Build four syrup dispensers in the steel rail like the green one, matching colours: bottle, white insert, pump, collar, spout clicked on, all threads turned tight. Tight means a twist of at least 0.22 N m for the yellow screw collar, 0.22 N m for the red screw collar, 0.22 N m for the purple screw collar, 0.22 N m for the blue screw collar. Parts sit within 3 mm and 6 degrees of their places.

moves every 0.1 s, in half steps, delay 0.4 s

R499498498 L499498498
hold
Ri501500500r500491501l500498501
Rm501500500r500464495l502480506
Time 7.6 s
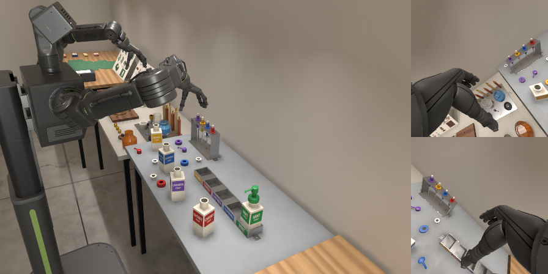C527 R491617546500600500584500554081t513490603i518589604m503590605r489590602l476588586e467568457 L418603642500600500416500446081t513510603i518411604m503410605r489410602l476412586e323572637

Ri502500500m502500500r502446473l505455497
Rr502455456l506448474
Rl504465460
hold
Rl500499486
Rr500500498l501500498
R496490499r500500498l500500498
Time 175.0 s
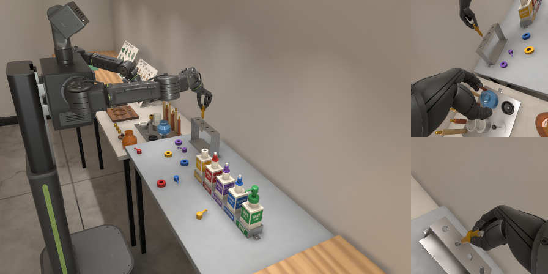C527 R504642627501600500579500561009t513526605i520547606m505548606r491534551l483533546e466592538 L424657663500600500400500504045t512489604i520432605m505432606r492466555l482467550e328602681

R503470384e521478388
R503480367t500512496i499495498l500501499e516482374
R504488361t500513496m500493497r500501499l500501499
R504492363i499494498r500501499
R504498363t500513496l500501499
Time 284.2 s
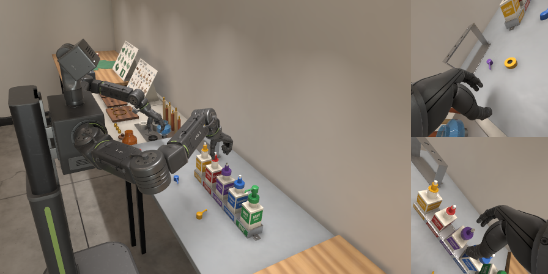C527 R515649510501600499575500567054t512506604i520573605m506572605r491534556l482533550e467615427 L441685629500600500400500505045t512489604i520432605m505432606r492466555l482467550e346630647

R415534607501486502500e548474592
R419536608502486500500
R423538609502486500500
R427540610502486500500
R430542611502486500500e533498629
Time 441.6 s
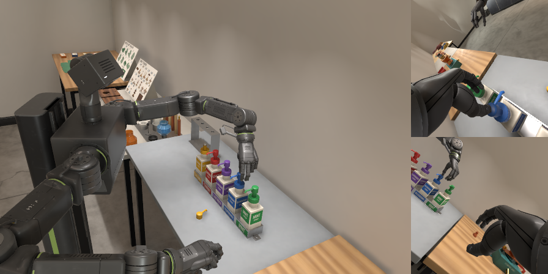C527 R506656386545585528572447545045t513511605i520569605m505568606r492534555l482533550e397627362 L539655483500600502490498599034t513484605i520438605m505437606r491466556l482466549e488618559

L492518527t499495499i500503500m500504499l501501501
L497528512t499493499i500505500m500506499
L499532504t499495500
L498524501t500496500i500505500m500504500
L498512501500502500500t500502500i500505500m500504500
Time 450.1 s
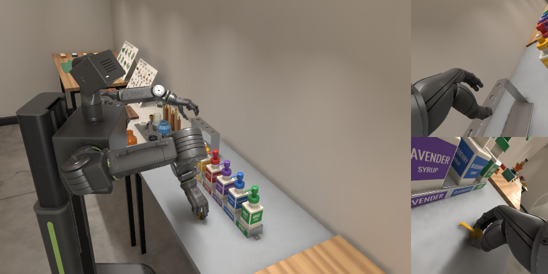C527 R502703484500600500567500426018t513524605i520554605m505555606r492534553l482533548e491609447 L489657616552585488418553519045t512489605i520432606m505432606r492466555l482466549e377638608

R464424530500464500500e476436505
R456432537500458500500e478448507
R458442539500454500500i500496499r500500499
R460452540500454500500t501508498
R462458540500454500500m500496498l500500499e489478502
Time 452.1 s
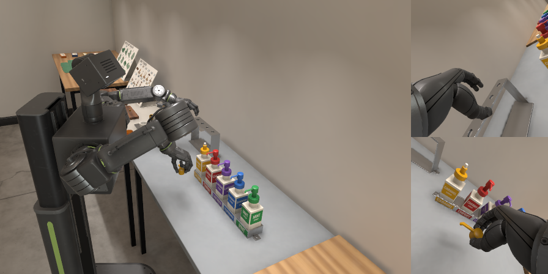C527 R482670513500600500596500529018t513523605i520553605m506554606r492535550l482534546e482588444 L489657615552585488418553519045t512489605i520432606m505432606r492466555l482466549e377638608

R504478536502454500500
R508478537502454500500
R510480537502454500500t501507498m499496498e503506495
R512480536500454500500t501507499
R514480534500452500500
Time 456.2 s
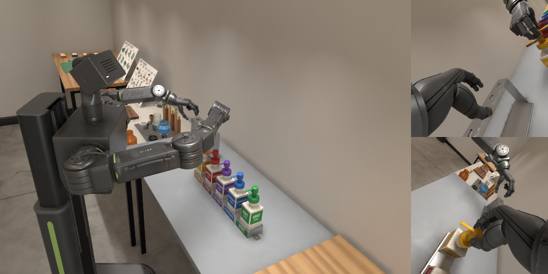C527 R506659550501600500463500593020t513523605i520554606m505555606r491535550l482534545e489619460 L489657616552585488418553519045t512489605i520432606m505432606r492466555l482466549e377638608

R496472499i500505500l500499503
R494466507l501499503
R490470516r500500502
R486482525500498502500
R484492531l500500501
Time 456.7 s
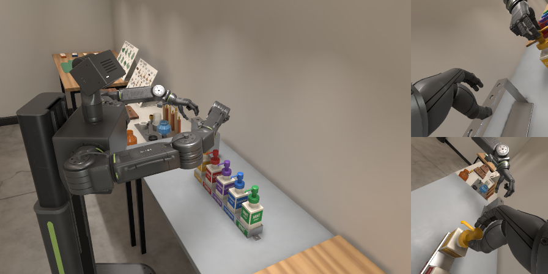C527 R506658550501600500463500593032t513517605i520561605m505561606r491534551l482533546e489619460 L489657616552585488418553519045t512489605i520432606m505432606r492466555l482466549e377638608

R488498524r500500502l500500501
hold
hold
hold
Rr500499501
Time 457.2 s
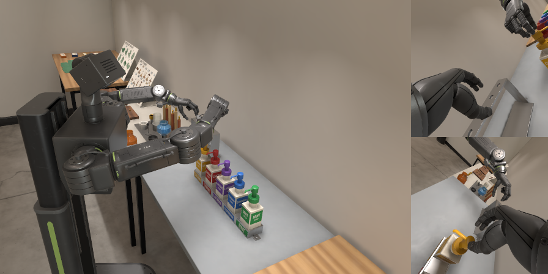C527 R504653555500600500462500593034t513515605i520562605m505562606r491534553l482533549e487617467 L489657616552585488418553519045t512489605i520432606m505432606r492466555l482466549e377638608

R495498495
R489498479e508488475
R479498460
R473498442
R469502439
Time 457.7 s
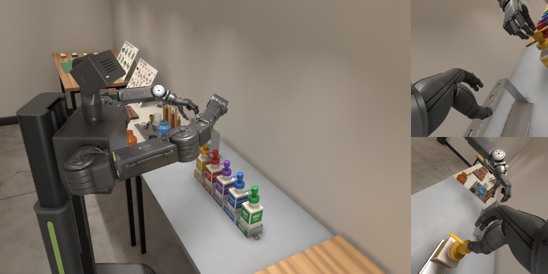C527 R504653556500600500462500593034t513515605i520562605m505562606r491534555l482533550e487617467 L489657615552585488418553519045t512489605i520432606m505432606r492466555l482466549e377638608

R476516453
R486528474
R495526486
R500514492
R502502490
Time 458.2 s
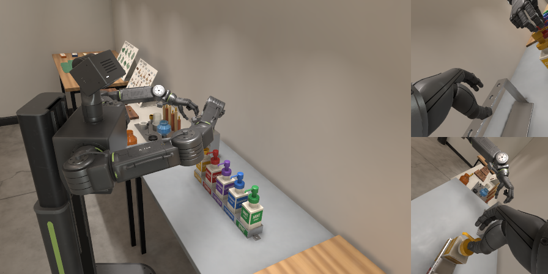C527 R499654547500600500462500593034t513515605i520562606m505562606r491533556l482533550e491615454 L489657615552585488418553519045t512489605i520432606m505432606r492466555l482466549e377638608

R500498490
hold
R499496496
R498484500
R499472506
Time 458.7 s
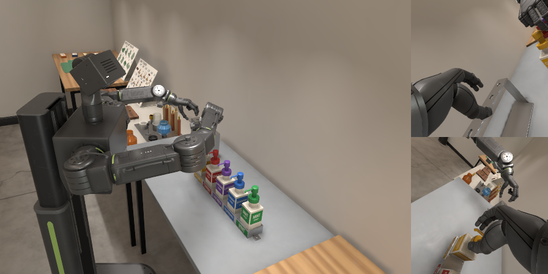C527 R499658544500600500462500593034t513515605i520562605m505562606r491533556l482533550e491617452 L489657616552585488418553519045t512489605i520432606m505432606r492466555l482466549e377638608

R504472526
R516482547
R522494563
R524498563
R515500543
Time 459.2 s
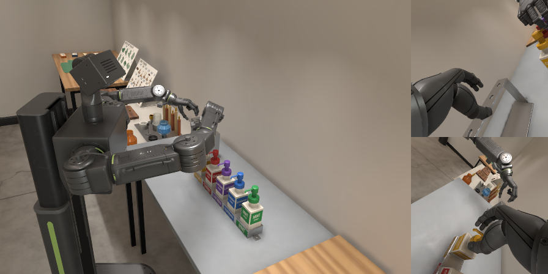C527 R499655545500600500462500593034t513515605i520562605m505562606r491533556l482533550e491616453 L489657616552585488418553519045t512489605i520432606m505432606r492466555l482466549e377638608

R506498520
hold
hold
hold
R500502498
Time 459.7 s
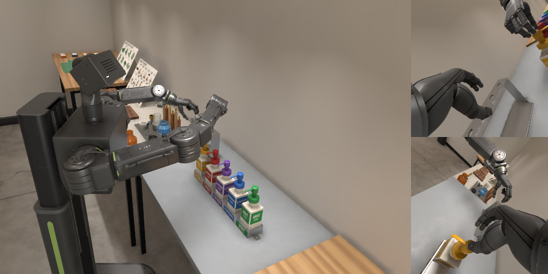C527 R503654556499600500462500593034t513515605i520562605m505562606r491533556l482533550e486617467 L489657616552585488418553519045t512489605i520432606m505432606r492466555l482466549e377638608

R500504498e497494503
R499508496e500496502
R499510496e500500502
R499512496
R499518498
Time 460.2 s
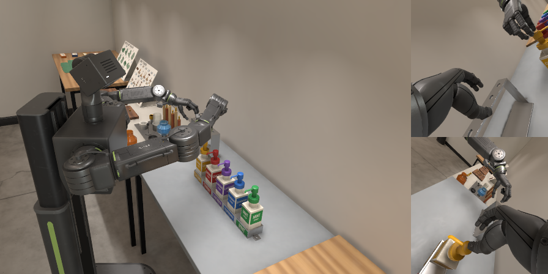C527 R503654556500600500462500593034t513515605i520562605m505562606r491533556l482533550e486617468 L489657616552585488418553519045t512489605i520432606m505432606r492466555l482466549e377638608

R499524498t499500500
R499530498
R500530498500500500500t500502500
hold
hold
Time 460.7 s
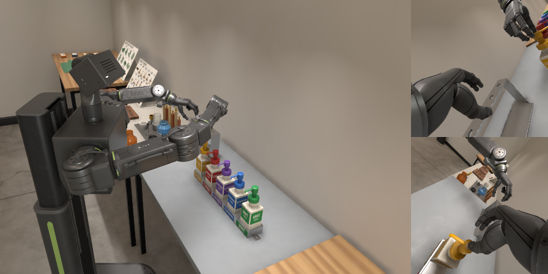C527 R503655556500600500462500593035t513515605i520562605m505562606r491533556l482533550e486617467 L489657615552585488418553519045t512489605i520432606m505432606r492466555l482466549e377638608

hold
R504528501t502502501
R505528503
R507528504t503502501
R507528506t503503501
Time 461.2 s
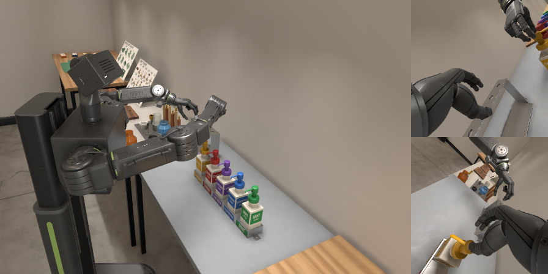C527 R503655556501600498462502593035t511515604i520562605m505562606r491533556l482533550e486617468 L489657615552584488418554519045t512489605i520432606m505432606r492466555l482466549e377638608

hold
R503526503505502503500
R502518499
R501510496t500505501
R499498496
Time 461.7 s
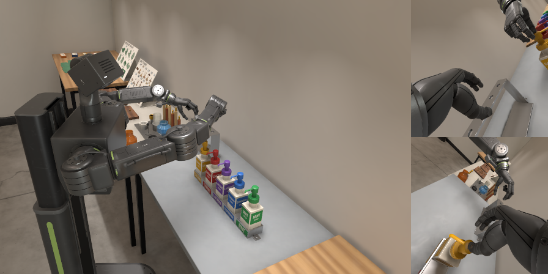C527 R503655556501600498463503593036t513514604i520562605m505562606r491533556l482533550e485617469 L489657615552584488418553519045t512489605i520432606m505432606r492466555l482466549e377638608

R499490494t500505501
R505490481t500504500
R510494465
R509504463t499498499
R506518473t499505500i500497500m500496500
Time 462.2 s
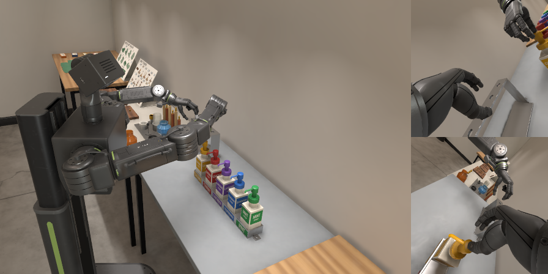C527 R504655556500600498463502593034t513516605i520562605m505562606r491533556l482533550e486617468 L489657616552585488418553519045t512489605i520432606m505432606r492466555l482466549e377638608

R503528486t499506500i500495500m500494500
R499532496t500506500i500494500
R499522498i500494500m500494500
R499512498500502500500t500499500i500494500m500494500 L499498498
Ri500494500m500494500
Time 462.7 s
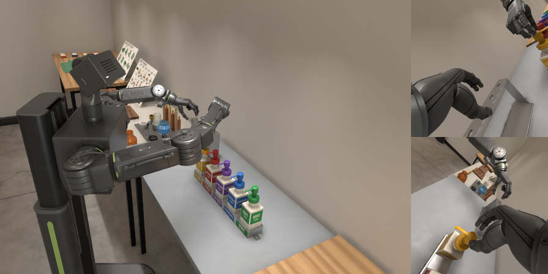C527 R506656551500600500463500593028t513520605i520561606m505561606r491533556l482533550e489619462 L489657615552585488418553519045t512489605i520432606m505432606r492466555l482466549e377638608

R499500498500500500500t500500499i500494499m500499499
Rt500505499i500498499m500498499
Rt501508498m500498499r500501498l500500499
R499496498r500500498l500500498
R497494497t500506499r500500498
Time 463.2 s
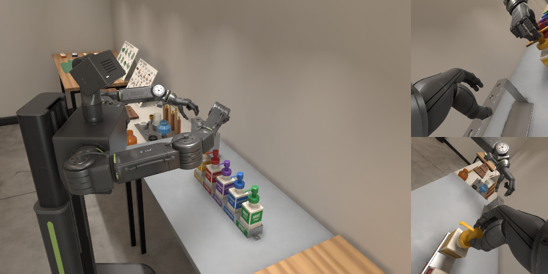C527 R506660551500600500464500593019t512521605i520553606m505553606r491533556l482533550e489620461 L489657615552585488418553519045t512489605i520432606m505432606r492466555l482466549e377638608

R497490497i499497500m500497499r500500498
R497488497
hold
Ri500497499l501501499
hold
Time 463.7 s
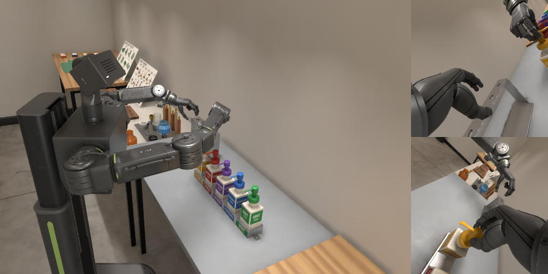C527 R506659551500600500464500593018t513523605i520554605m505554606r492534554l482533548e489620461 L490657616552585488418553519045t512489605i520432606m505432606r492466555l482466549e377638608

hold
hold
hold
R499502498e499496506
R499506498t500504499i499498499m500498499
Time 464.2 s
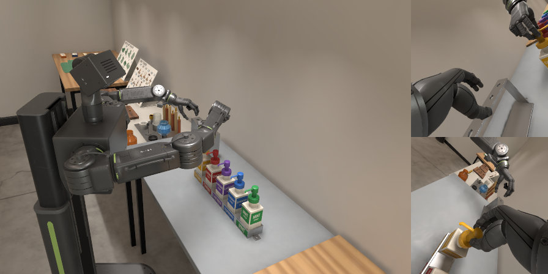C527 R506658551500600500464500593018t512523605i520553606m505553606r492534552l482534547e489620461 L489657616552585488418553519045t512489605i520432606m505432606r492466555l482466549e377638608

Rt500501500i500499500m500499500
R497502497t500499500i500501500m500501500
Rt500499500i500501500m500502500
R497494497t500498500i500502500m500502500
R499468496t500497500i500503500m500503500
R498440489500502500500t500498500i500502500m500502500
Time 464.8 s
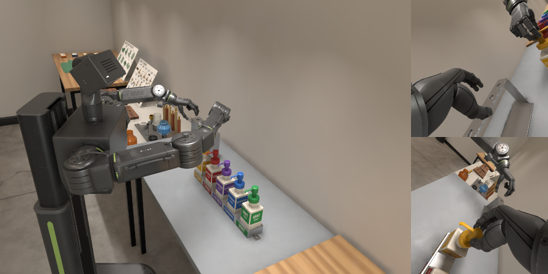C527 R506659551500600500464500593019t512522605i520553606m505554606r492534552l482534547e489619461 L489657616552585488418553519045t512489605i520432606m505432606r492466555l482466549e377638608

R497422462504508501500t500494500i500508500m500507500r500500501l500500501
R496420431506514501500t500490499i500512499m500512499r500500502e514454417
R495428402510520502500t500485499i500516499m500516499l500499502e517458379
R494438386512524503500t500487500i500514500m500514500r500500502l500499502e511464361
R494450377512526503500m500509500l500500501e502476354
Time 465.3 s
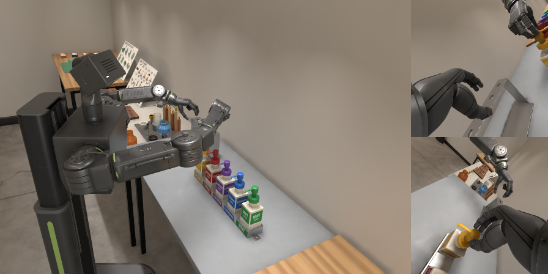C527 R506654550500600500464500593025t512519605i520557606m505557606r492534552l482534547e489616459 L489657616552585488418553519045t512489605i520432606m505432606r492466555l482466549e377638608

R493458373511526505500m500504500r500500501l500500501e490482352
R493464373511526505500e479488355
R494468371512528503500e468494357
R494472369512528503500e457498360
R492474369512528501500
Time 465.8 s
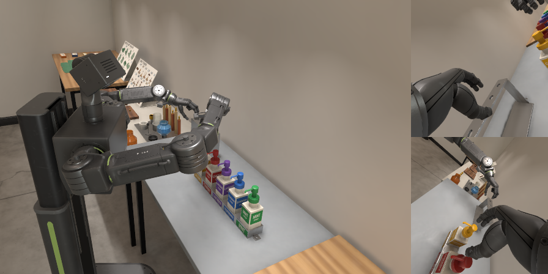C527 R505640529500600508480492598060t512503605i520575606m505575606r492534555l482533549e491608430 L489657615552585488418553519045t512489605i520432606m505432606r492466555l482466549e377638608

R492478369512528501500
R492482369512528501500
R492486369512528501500e420524380
R494490371512526501500e413524391
R494496388510524500500
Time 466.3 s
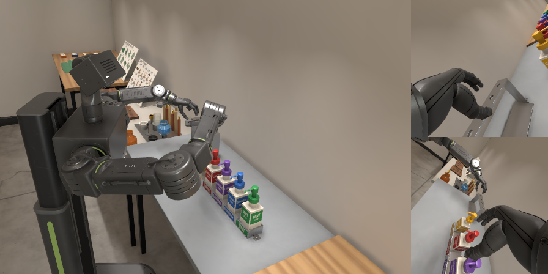C527 R504633502501599517500483599061t512503605i520576606m505576605r492534555l482533550e482608400 L489657615552585488418553519045t512489605i520432606m505432606r492466555l482466549e377638608

R495504410508518500500
R496506446
hold
R499502494500502500500
R498500500
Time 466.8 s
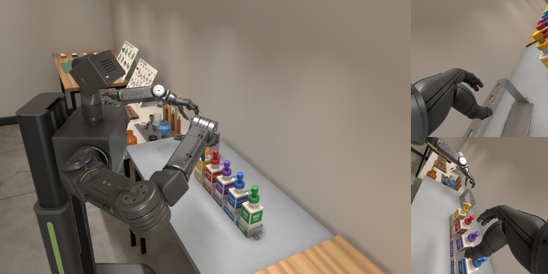C527 R503631476506596526519474595061t512503605i520576606m505576605r492534555l482533550e464613378 L489657615552585488418553519045t512489605i520432606m505432606r492466555l482466549e377638608

hold
hold
hold
hold
hold
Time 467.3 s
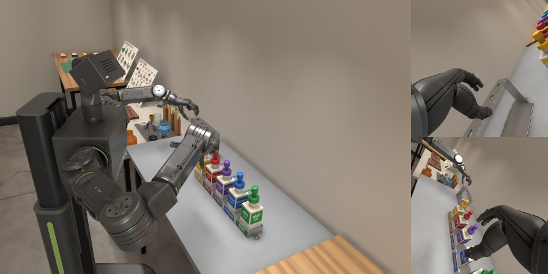C527 R504632472507596527522472593061t512503605i520576606m505576605r492534555l482533550e462615375 L490657616552585488418553519045t512489605i520432606m505432606r492466555l482466549e377638608

hold
hold
hold
hold
hold
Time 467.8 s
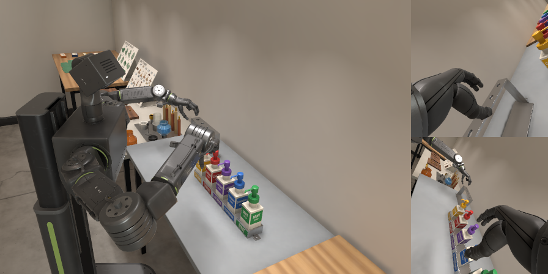C527 R503632472507596527522472593061t512503605i520576606m505576605r492534555l482533550e462614375 L489657615552585488418553519045t512489605i520432606m505432606r492466555l482466549e377638608

hold
hold
hold
hold
hold
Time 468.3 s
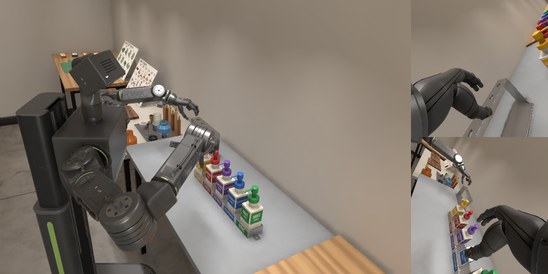C527 R503632472507596527522472593061t512503605i520576606m505576605r492534555l482533550e462614375 L489657615552585488418553519045t512489605i520432606m505432606r492466555l482466549e377638608

done
